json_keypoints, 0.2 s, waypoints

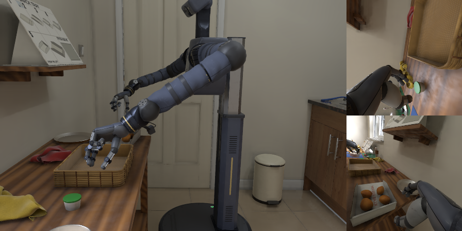R 487 -190 136, -5 52 -86, 81 53 27, 61, tips 15 9 125, 23 84 125, 6 84 125, -10 40 66, -21 39 59. L 457 629 121, 33 53 -78, -89 46 -7, 33, tips 15 -22 126, 26 -71 127, 8 -69 127, -10 -41 62, -21 -39 57. Base. Camera 279 1444 430, -6 -98 -20, -100 6 1
{"right": {"points": [492.2, -252.0, 238.6, 454.2, -211.4, 124.9, 519.1, -169.0, 146.9], "thumb": [15.0, 8.7, 124.7], "index": [23.5, 84.3, 125.4], "middle": [6.5, 84.4, 125.5], "ring": [-9.8, 40.3, 66.1], "little": [-21.5, 39.0, 59.4]}, "left": {"points": [417.2, 565.8, 215.0, 433.2, 640.9, 119.0, 480.3, 616.7, 122.6], "thumb": [15.2, -22.0, 125.6], "index": [25.8, -70.8, 127.1], "middle": [7.7, -69.3, 126.7], "ring": [-10.1, -41.1, 62.5], "little": [-21.0, -39.0, 57.0]}, "base": [0.0, 0.0, 0.000]}

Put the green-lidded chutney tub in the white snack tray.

{"right": {"points": [492.1, -252.1, 238.6, 454.2, -211.4, 124.9, 518.9, -169.2, 146.9], "thumb": [15.2, 8.5, 124.7], "index": [23.4, 84.5, 125.4], "middle": [6.4, 85.0, 125.6], "ring": [-9.8, 40.4, 66.2], "little": [-21.3, 39.1, 58.9]}, "left": {"points": [425.3, 571.5, 210.3, 425.5, 653.8, 112.5, 503.8, 613.6, 118.6], "thumb": [15.2, -4.6, 124.5], "index": [23.6, -88.6, 125.9], "middle": [6.5, -88.2, 125.6], "ring": [-10.1, -41.1, 63.6], "little": [-21.3, -38.6, 59.4]}}
